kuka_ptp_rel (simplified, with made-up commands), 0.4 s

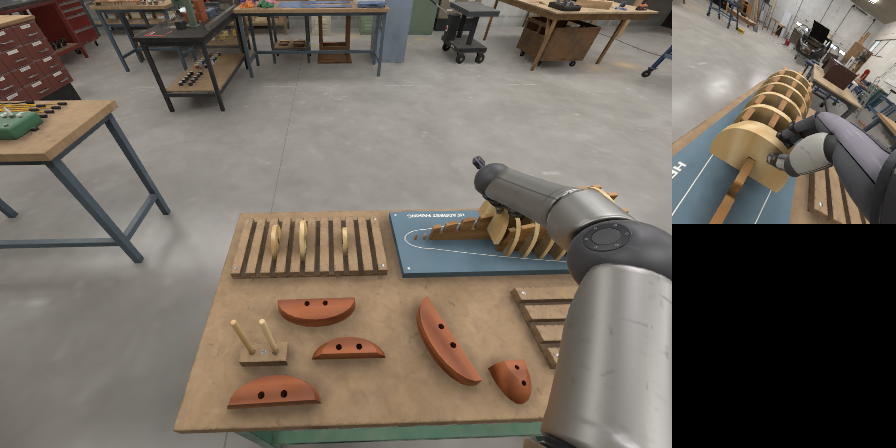R joints 111 37 31 55 -100 -62 127, 634 -461 157, 35 -13 -93, -11 -99 10, 7, tips 13 28 104, 20 48 106, 5 48 104, -8 37 47. Torso joints 834. Base. Camera 132 -5 647, 69 -2 -72, -3 -100 0

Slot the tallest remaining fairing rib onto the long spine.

PTP_REL {A1 -0.41, A2 -0.10, A3 -0.10, A4 -0.15, A5 0.01, A6 0.30, A7 0.27}
GRIP(0.0)
